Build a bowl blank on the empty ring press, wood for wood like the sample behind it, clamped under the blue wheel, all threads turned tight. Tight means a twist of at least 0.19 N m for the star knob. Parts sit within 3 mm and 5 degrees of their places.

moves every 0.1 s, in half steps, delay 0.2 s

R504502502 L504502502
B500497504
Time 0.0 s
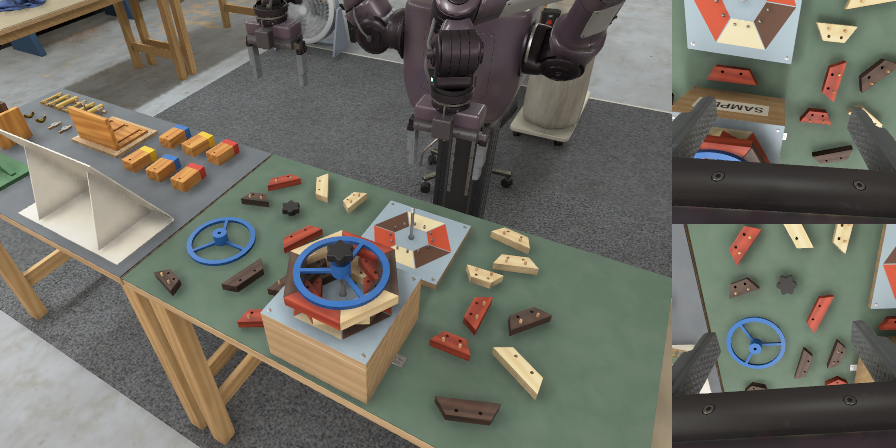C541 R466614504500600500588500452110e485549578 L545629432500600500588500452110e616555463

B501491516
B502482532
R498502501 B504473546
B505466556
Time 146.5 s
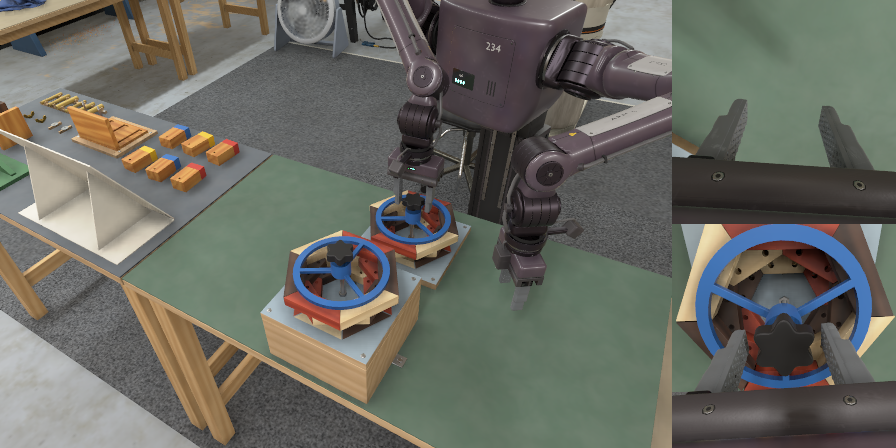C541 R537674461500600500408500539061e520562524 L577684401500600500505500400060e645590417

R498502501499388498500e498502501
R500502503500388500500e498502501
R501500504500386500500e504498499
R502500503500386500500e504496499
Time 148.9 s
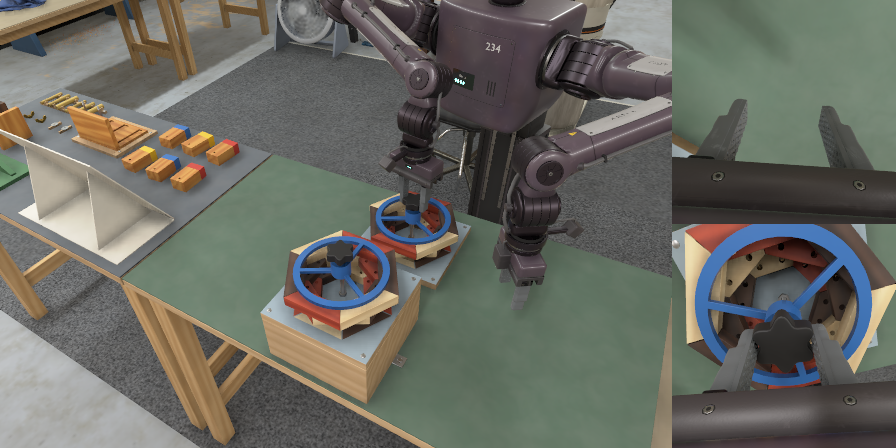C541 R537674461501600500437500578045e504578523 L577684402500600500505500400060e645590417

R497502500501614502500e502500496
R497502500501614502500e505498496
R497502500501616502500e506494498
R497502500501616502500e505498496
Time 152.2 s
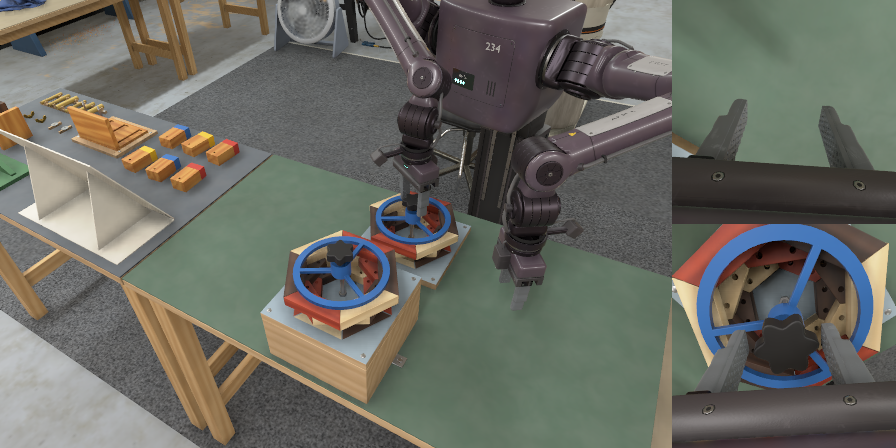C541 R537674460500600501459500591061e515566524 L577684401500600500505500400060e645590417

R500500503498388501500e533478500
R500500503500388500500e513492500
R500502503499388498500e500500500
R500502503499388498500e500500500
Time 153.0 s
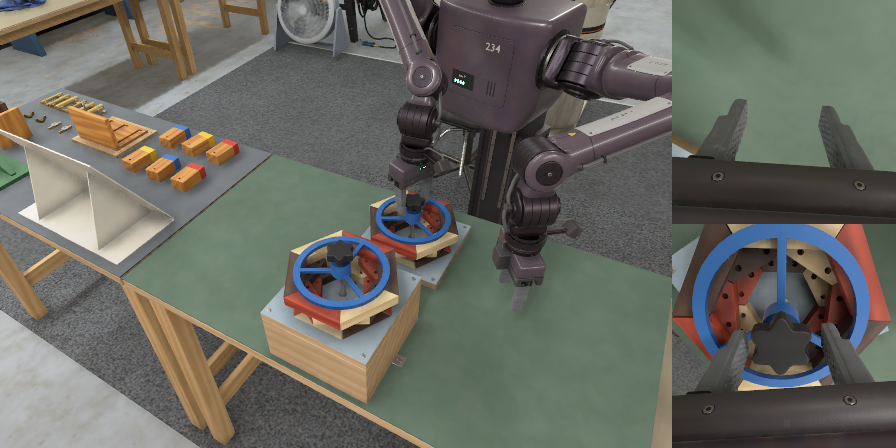C541 R537674461500600500424500435061e522561524 L577684401500600500505500400060e645590417

R500500503500394500460e500500500
R500502503500432500460
R500502503500474500460
hold
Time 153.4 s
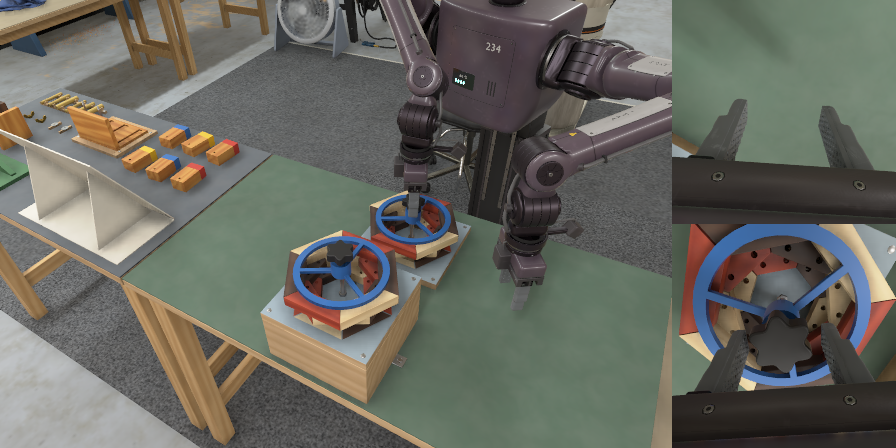C541 R537674460500600500493500400061e522561524 L577684401500600500505500400060e645590417

R502500503500510500500
R500502503500550500500
R500502503500590500500
R500502503498608501460
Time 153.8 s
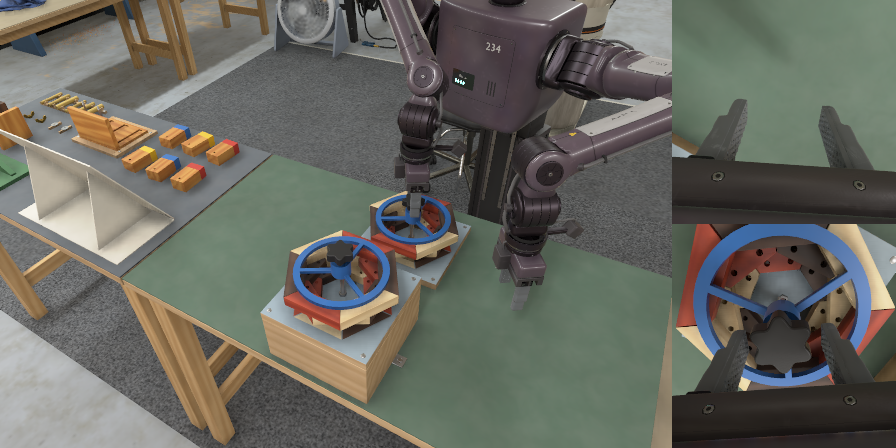C541 R537674460500600500490500400060e522561524 L577684401500600500505500400060e645590417

R499502498498614501490
R499502498498614501490
R499502498498614501490
R499502498498614501500
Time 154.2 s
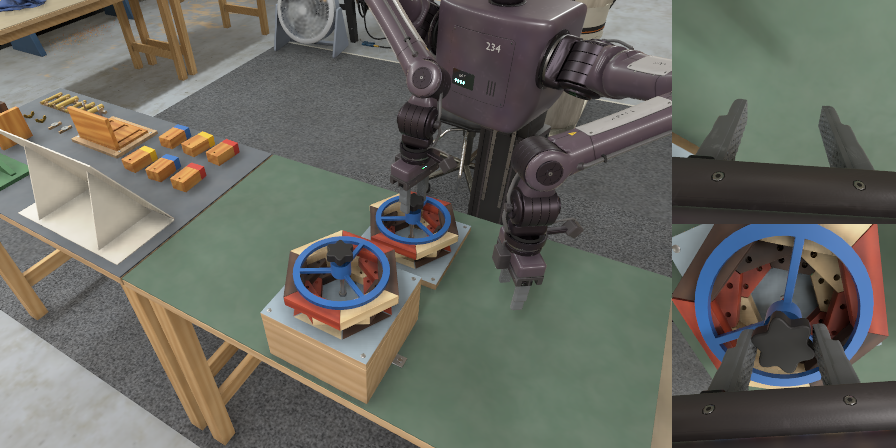C541 R537674461501600501420501439047e515566524 L577684402500600500505500400060e645590417

R499502498498614501500e480524497
R499502498500614503500
R499502498500614503500
R499502498500614503500
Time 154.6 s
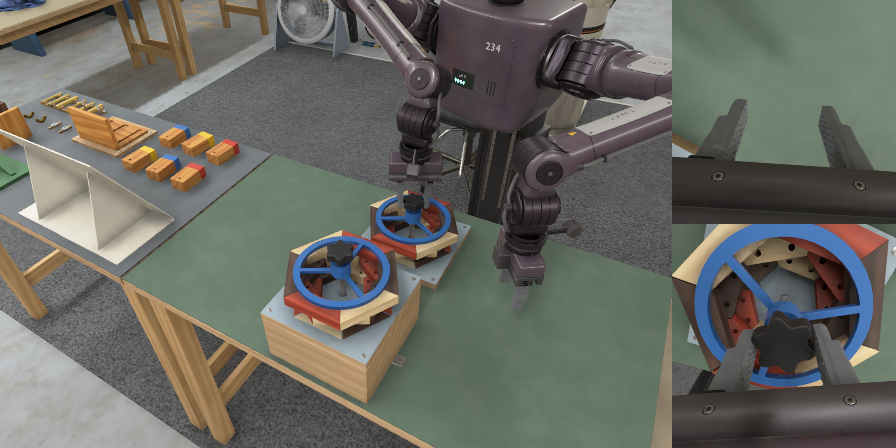C541 R537674461501600500402501522047e508573524 L577683402500600500505500400060e645590417

R497502500500614503500
R497502500501614502500e489524496
R497502500501616502500e500504497
R497502500501616502500e503498498
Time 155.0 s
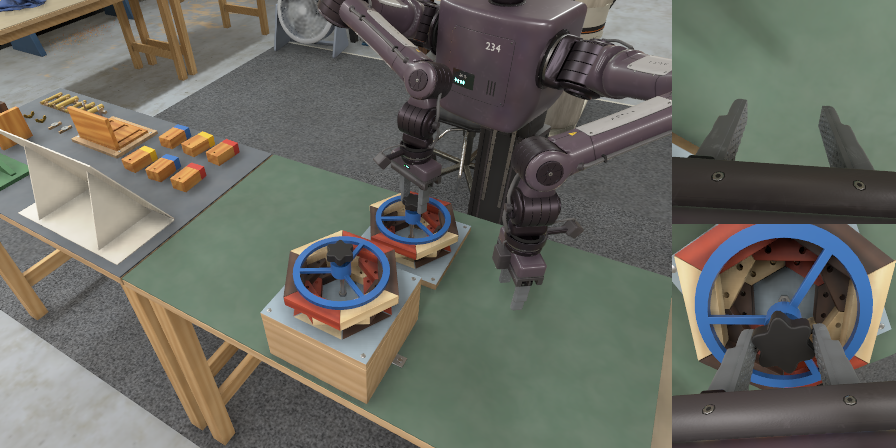C541 R537674461501600500454500589047e503580523 L577684401500600500505500400060e645590417

R497502500501614502500e505496496
R497502500500614500500e503498498
R497502500500614500500e505498496
R497502500500614500500e505498496
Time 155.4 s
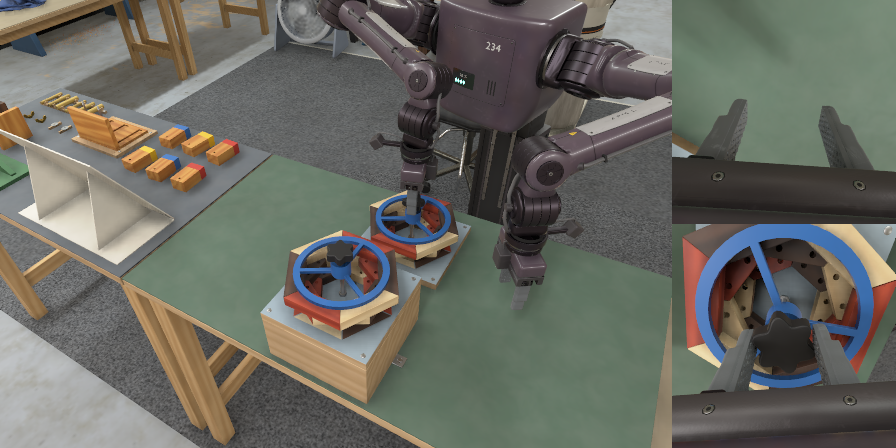C541 R537674461500600500539500592047e503581523 L577683402500600500505500400060e645590417

R497502500500614500500e503498498
R497502500500614500500e503500498
R497502500500614500500e502500499
R497502500500614500500
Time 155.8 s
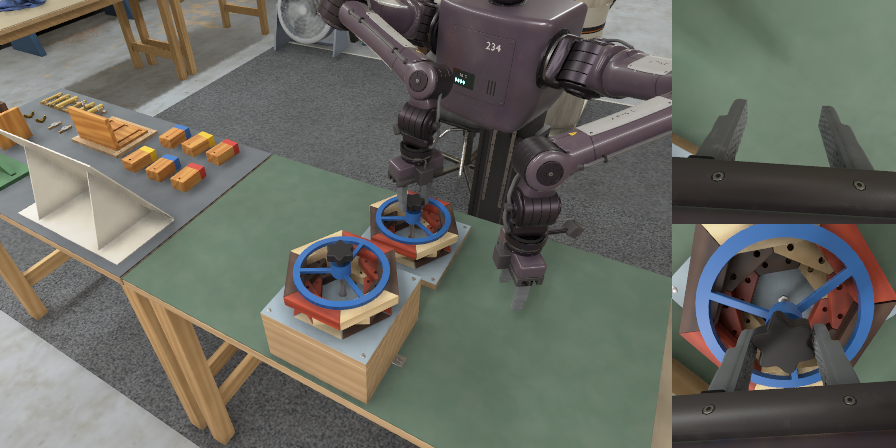C541 R537674461500600500595500530047e503582523 L577684401500600500505500400060e644590417

R497502500500606500500e492520496
R497502500500566500500
R497502500498524501500
hold
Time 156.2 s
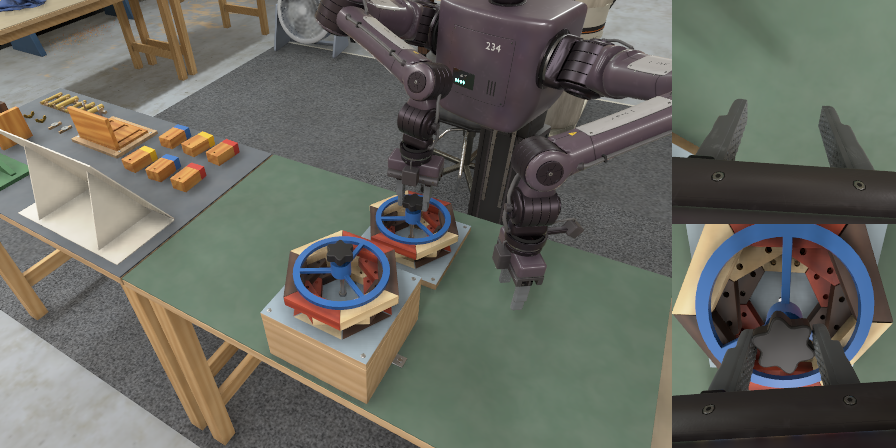C541 R537674461500600500588500453047e501584522 L577683401500600500505500400060e644590417

hold
R499502498498500501514
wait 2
R499500498498488501500
R500500500500450500500
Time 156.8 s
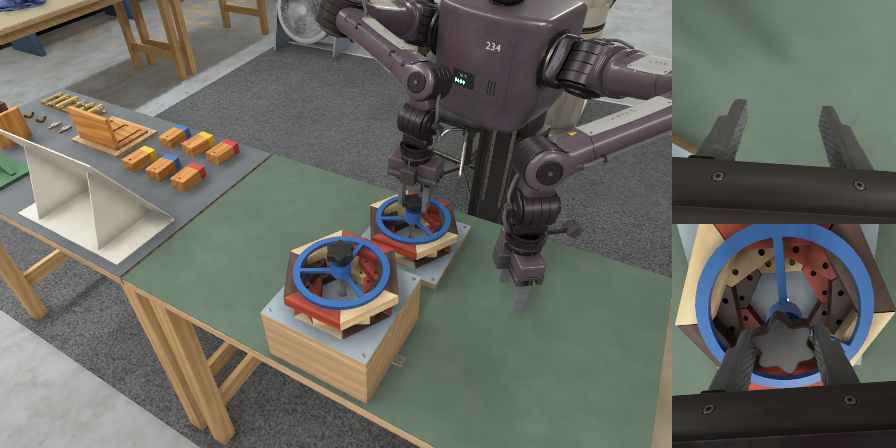C541 R537674461500600500585500448046e501585522 L577684402500600500505500400060e644590417

R501502504500412500500e514472502
R501502504498396501500
R501500504498394501500
R500500503500394500500e518470501
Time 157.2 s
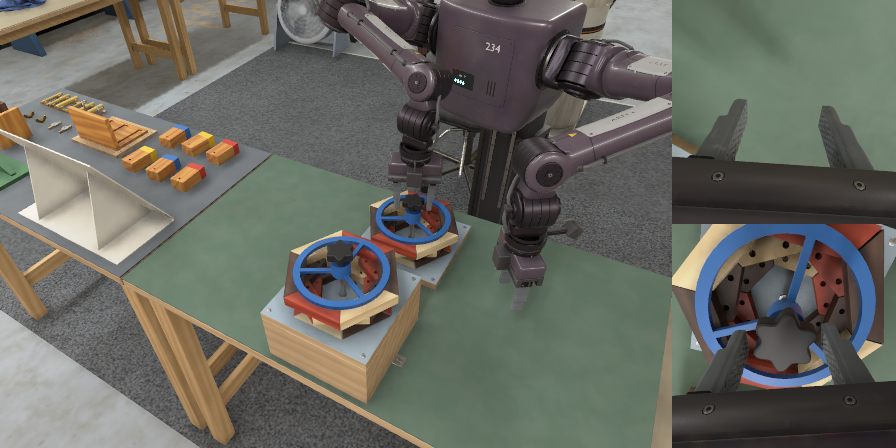C541 R537674460500600501598500482060e502582522 L577684401500600500505500400060e645590417

R500502503500394500500
R500500503500394500500
R500500503500394500500e524468502
R500502503500394500500
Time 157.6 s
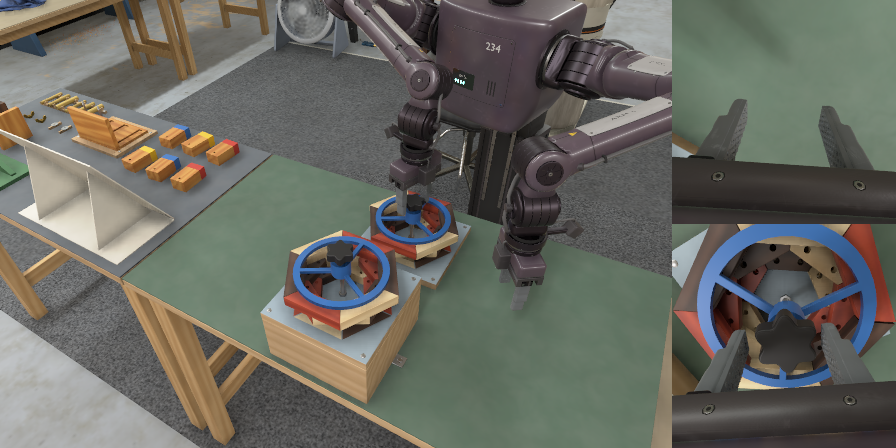C541 R537674460500600500574500567060e506576523 L577684401500600500505500400060e645590417

R501502504500394500500
R501500504499394498500e527470502
R500500503499394498500
R500502503500394500500
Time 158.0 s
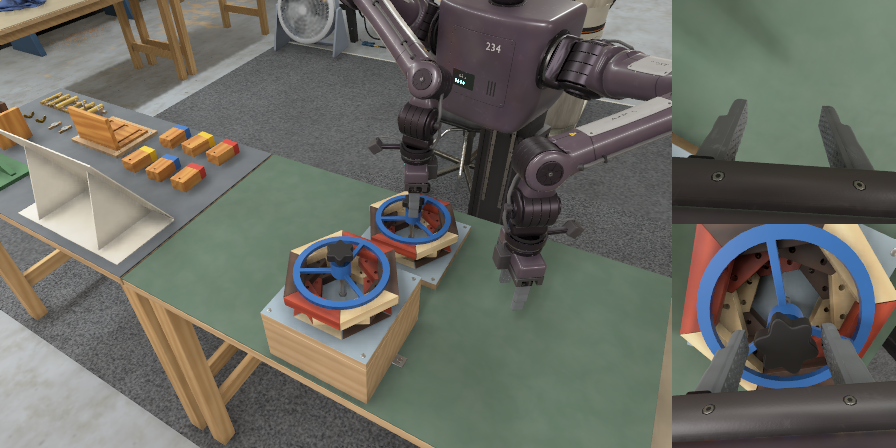C541 R537674460500600500501500600060e511570523 L577684401500600500505500400060e645590417

R500502503500394500500e534472499
R501500502500394500500
R501500502499394498500
R501502504499394498500e518486501
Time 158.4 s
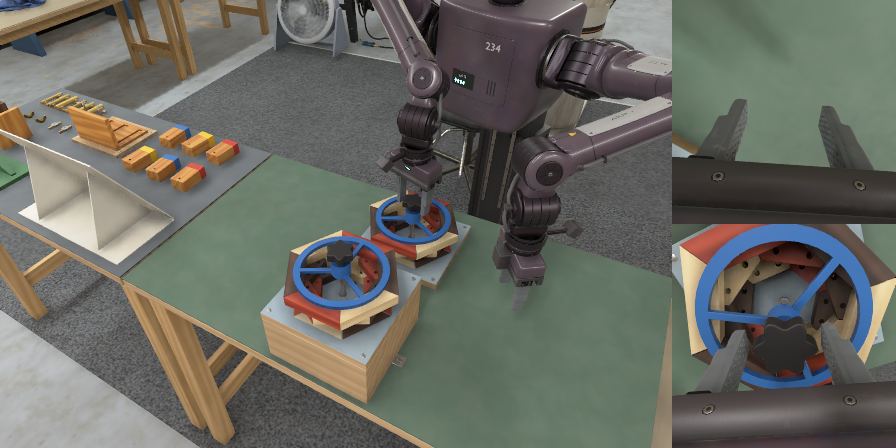C541 R537674460500600501428500569060e517564524 L577684401500600500505500400060e645590417

R498502504498394501500e507496502
R500500503500394500500e503498500
R500500503500394500500e503498500
R500502503499394498500e500500500
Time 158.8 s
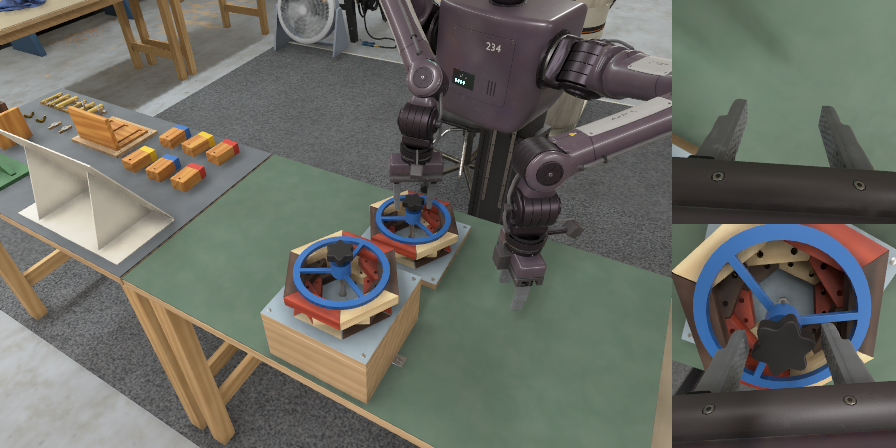C541 R537674461500600500400500494060e522561524 L577684401500600500505500400060e645590417

R501502504500394500500e497502500
R500500503500394500500e502500499
R501502502500394500500e504498499
R501502502500394500500e502500499
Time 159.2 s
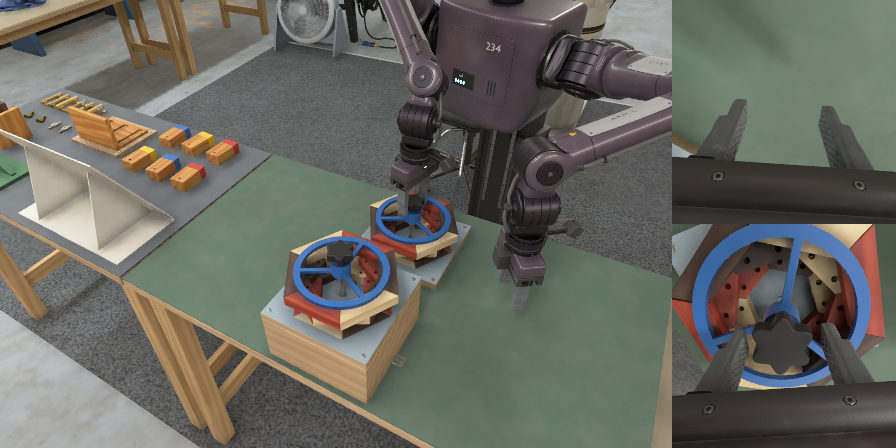C541 R537674461500600500428500430060e521561524 L577684401500600500505500400060e645590417

R500502503500400500460e500500500
R500502503499436498460
R500500503500474500460
R500500503500496500500
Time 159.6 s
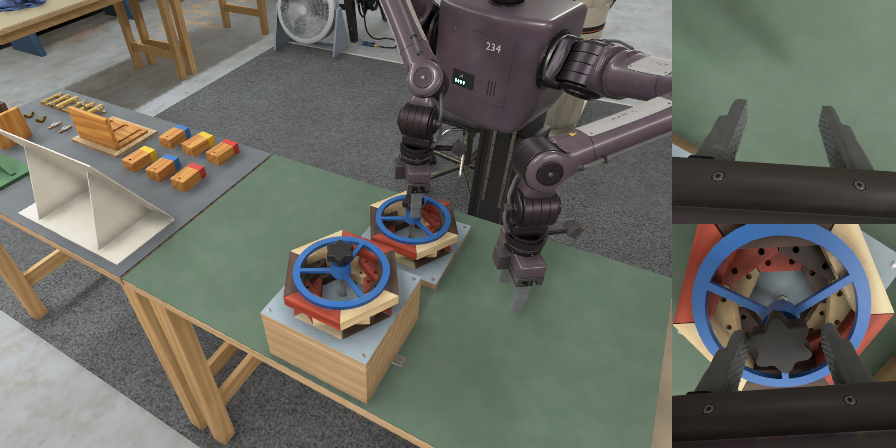C541 R537674460500600500506500400060e522561524 L577684401500600500505500400060e645590417

R501502504500510500500
R501502504500548500460
R502502499500586500490
R502502499498604501490
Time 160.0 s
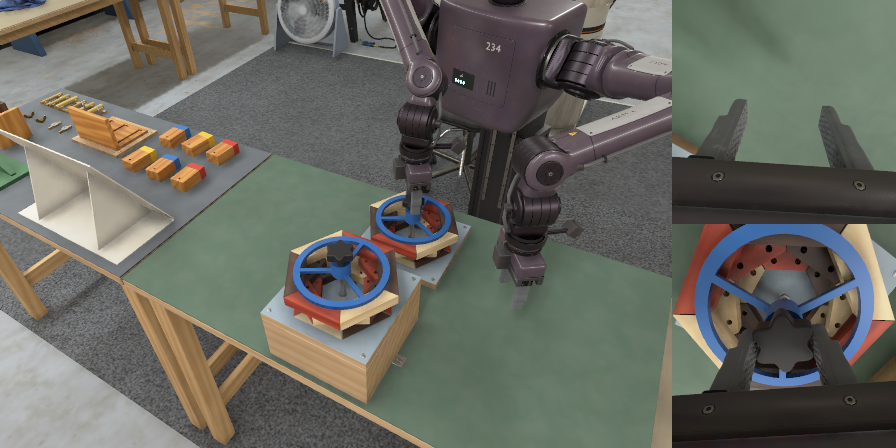C541 R537674461500600501508501400045e522561524 L577684402500600500505500400060e645590417

R502502499498610501490
R500502497498612501500
R500502497498610501500
R500502497498610501500
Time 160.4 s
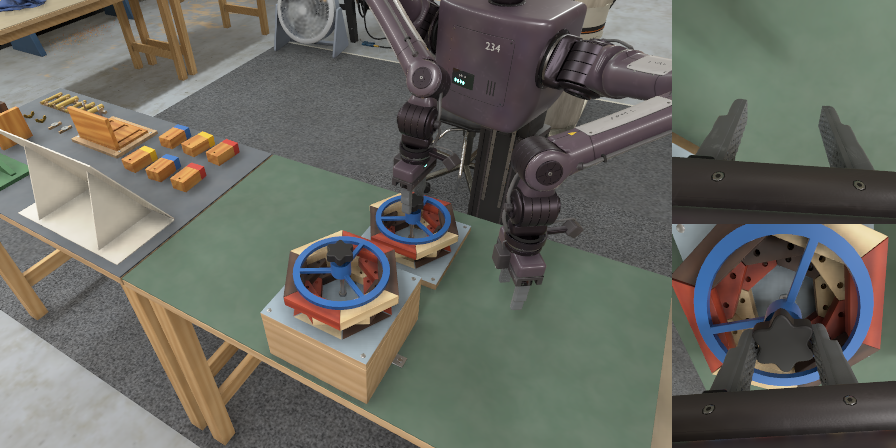C541 R537674461500600501440501420045e515566524 L577683402500600500504500400060e645590417

R499502496498610501500
R499502496498610501500e482524496
R499502496498610501500
R498502497498610501500
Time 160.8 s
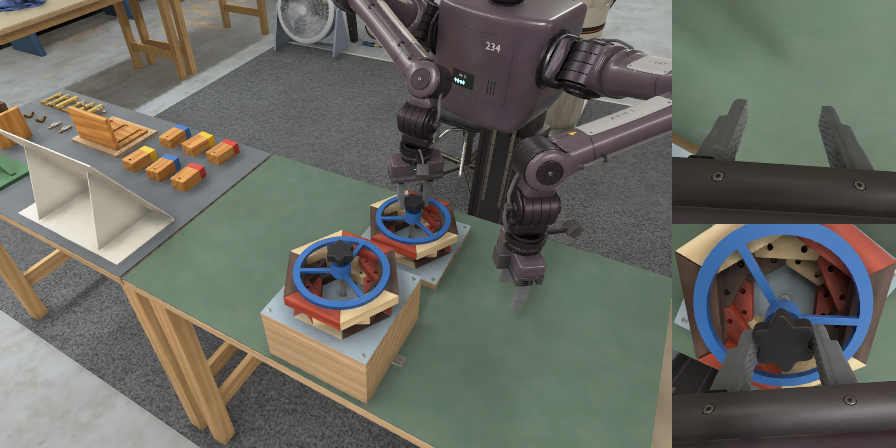C541 R537674461501600501400501501045e508573523 L577683402500600500505500400060e645590417

R498502497500610503500
R496502495500610503500e491524494
R496502495500610500500
R496502498501612502500e500506497
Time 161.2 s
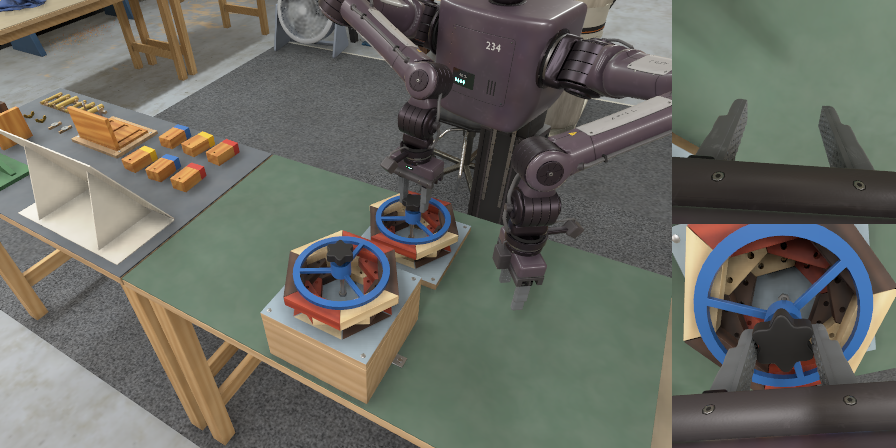C541 R537674461501600500433500575045e504579523 L577684401500600500505500400060e644590417

R496502498501612502500e506494498
R496502498501610502500e506492498
R494502499501610502500e503498498
R494502499501610502500e505498496
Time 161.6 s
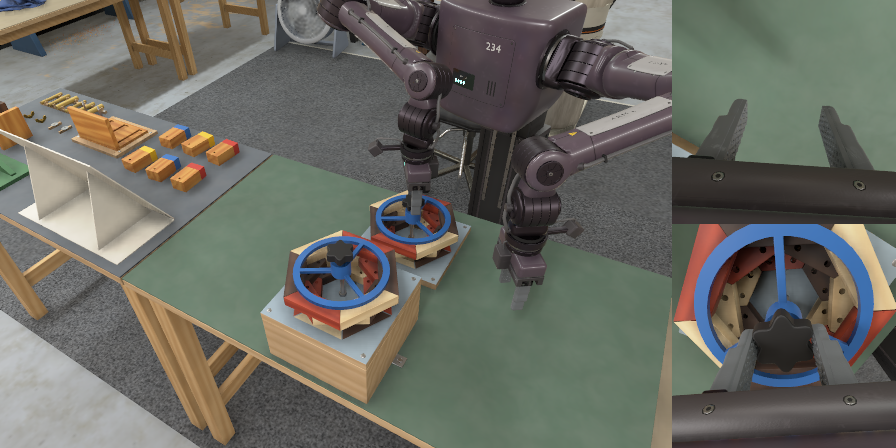C541 R537674461501600500511500599045e503582523 L577684401500600500505500400060e645590417

R496502501501610502500e502502496
R496502501501610502500e505498496
R496502501501610502500e508492497
R497502502500610500500e505496496
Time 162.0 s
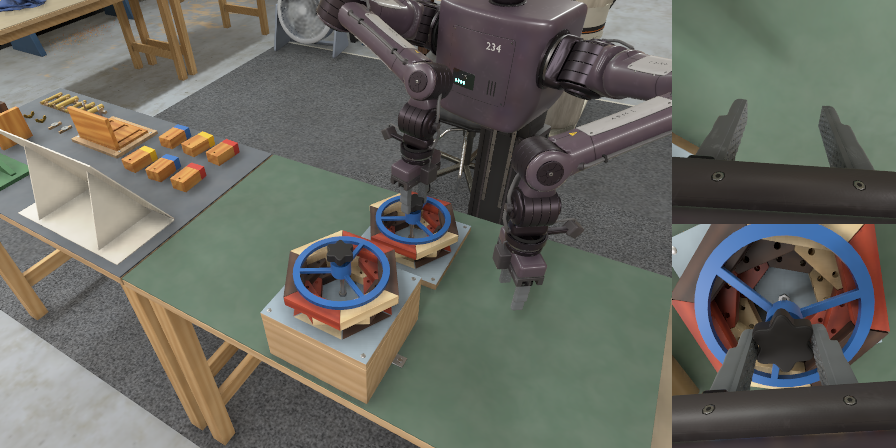C541 R537674461500600500581500559045e502582523 L577684401500600500505500400060e644590417

R497502502500612500500
R498502501502610499500e494520495
R500502503502602499500e499510496
R500502503500564500500
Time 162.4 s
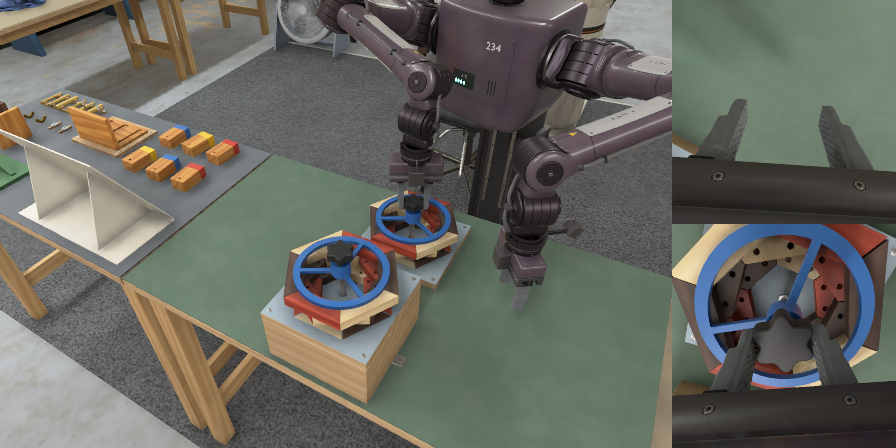C541 R537674461500600500598500479045e502583523 L577684401500600500505500400060e644590417

hold
hold
hold
R500502500500502500516
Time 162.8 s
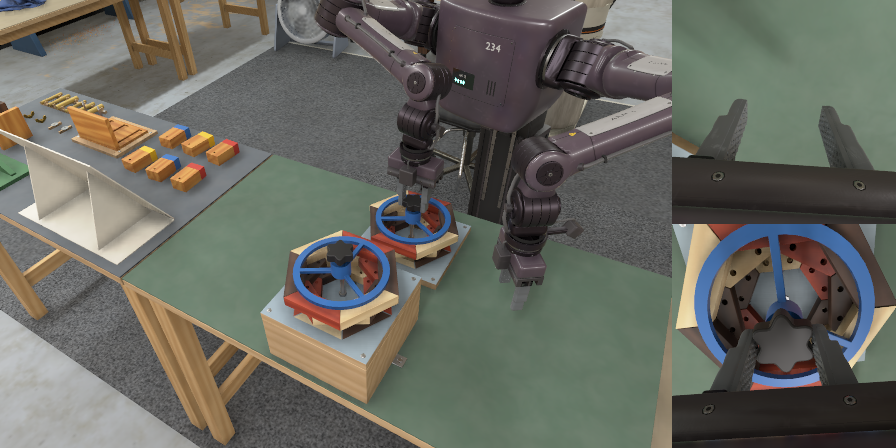C541 R537674461500600500583500444045e501585522 L577684401500600500505500400060e645590417

hold
R498502501500498500500
R498502501500488500500
R501502502500448500500
R502500503500408500500e516470501
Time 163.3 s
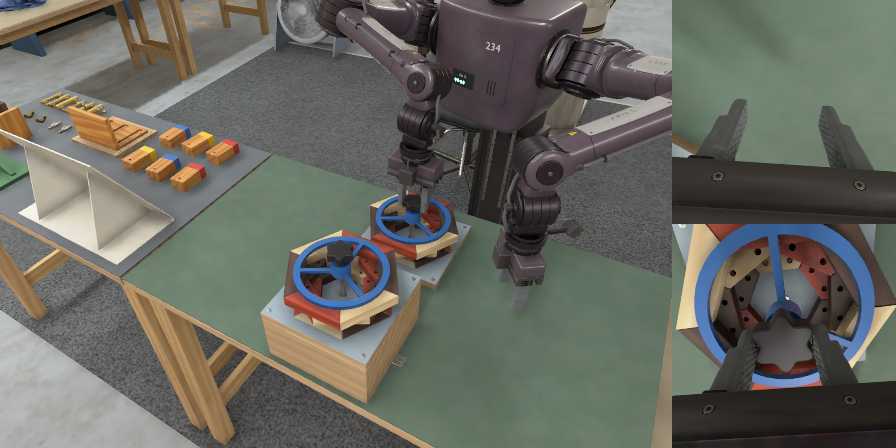C541 R537674460500600500583500444051e501585522 L577684402500600500505500400060e645590417

R501500504500390500500
R501500504500386500500
R500502503500388500500e521466502
R500502503500388500500
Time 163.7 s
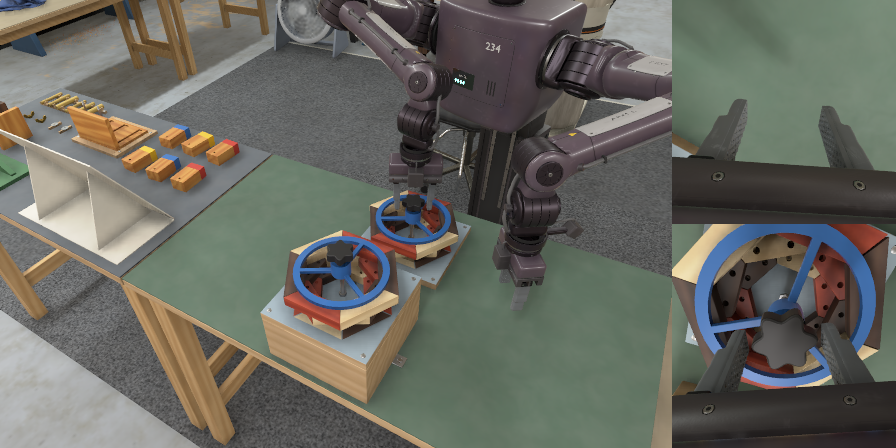C541 R537674460500600500600500500061e504581522 L577684401500600500505500400060e645590417

R500500503500386500500
R501500504499386498500e525468503
R501502504499388498500
R500502503500388500500
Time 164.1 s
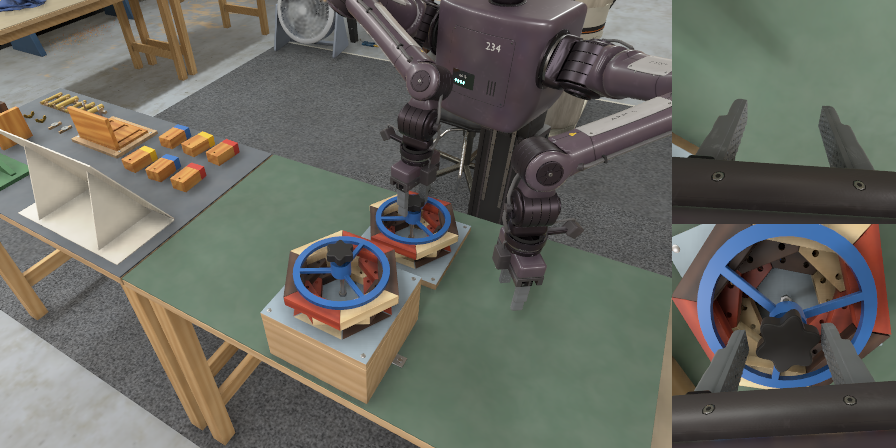C541 R537674460500600500564500577061e508574523 L577684401500600500505500400060e645590417

R500502503498388501500e533468500
R500500503499388498500
R500500503500386500500
R500500503500386500500e536472501
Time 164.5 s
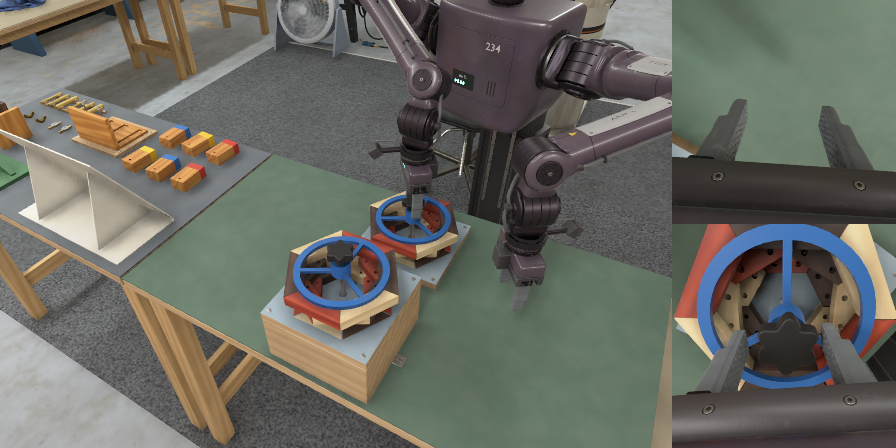C541 R537675460500600500483500599061e514567523 L577684401500600500505500400060e645590417

R500500503499388498500
R500502503499388498500e518486501
R501502504500388500500e504498499
R501502504500388500500e497502500
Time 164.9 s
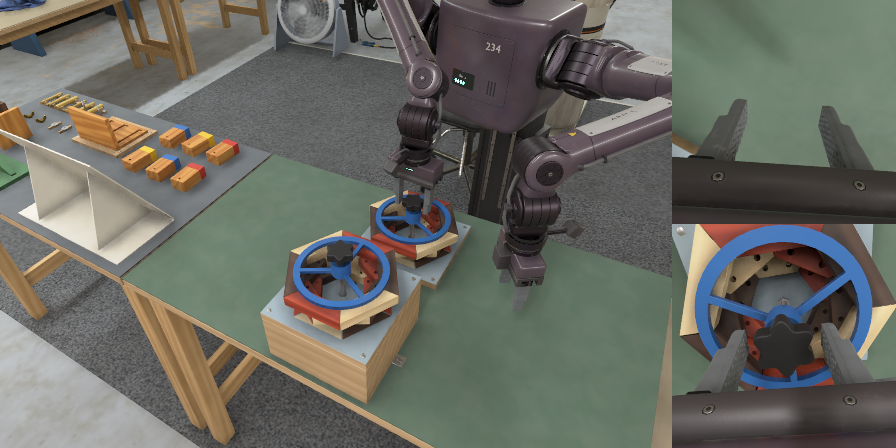C541 R537674460500600500414500551061e521562524 L577684401500600500505500400060e645590417

R500502503499388498500e500500500
R501500502499386498500e503498500
R501500502498386501500e504498499
R500502503498388501500e502500499
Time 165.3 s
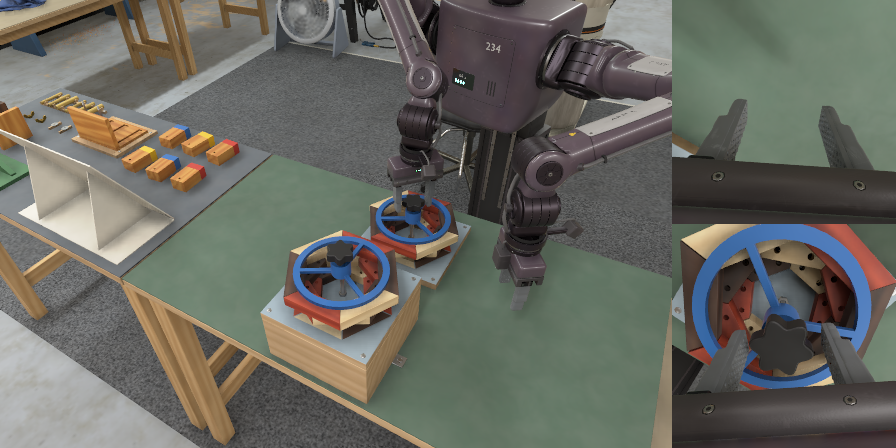C541 R537674460500600500406500467061e521561524 L577684401500600500505500400060e645590417

R500502503500388500500e497502500
R500502503500394500460
R500500503500432500460e507496500
R501500504500472500460
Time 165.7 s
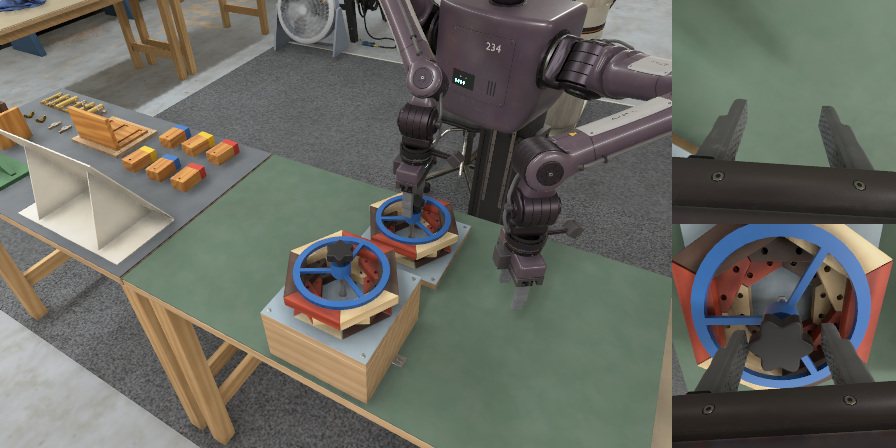C541 R537674460500600500464500407061e521561524 L577684401500600500505500400060e645590417

R500502503500496500500e487508500
R500502503500512500500e483512498
R500502500499548498460
R500502497497588500490
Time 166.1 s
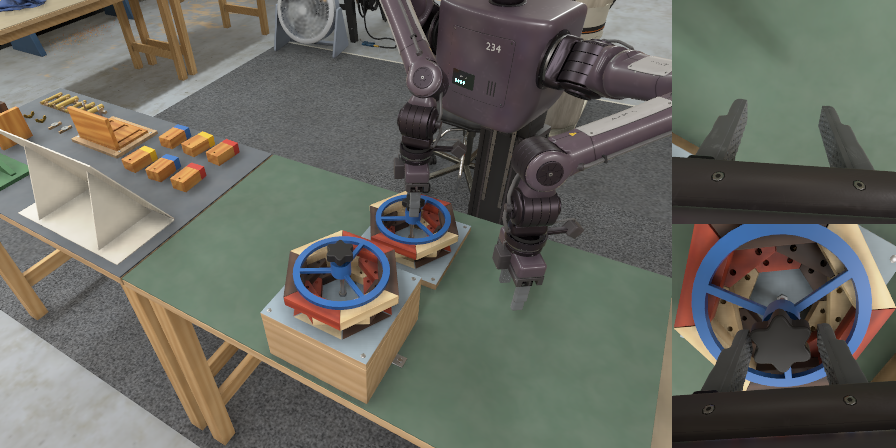C541 R537674461500600500495500400048e521561524 L577684401500600500505500400060e645590417

R500502497498608501490
R500502497498612501490
R500502497497614500500
R499502496498614501500
